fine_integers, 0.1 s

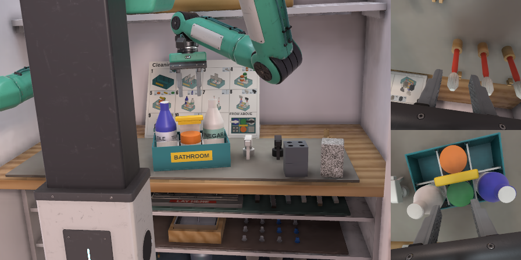R 490 -75 1014, -19 -4 -98, -17 99 -1, 44. L 504 233 944, 43 -3 -90, 6 100 -1, 40. Base. Camera -858 -316 1287, 95 16 -28, 15 -99 -5
49014,-7508,101361,2476,-29387,326,4369,50407,23252,94360,732,27005,-251,3966,0,0,0

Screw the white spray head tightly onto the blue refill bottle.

49166,-11661,104432,1953,-29861,284,4369,50399,23213,94388,735,27006,-239,3967,6,3,0
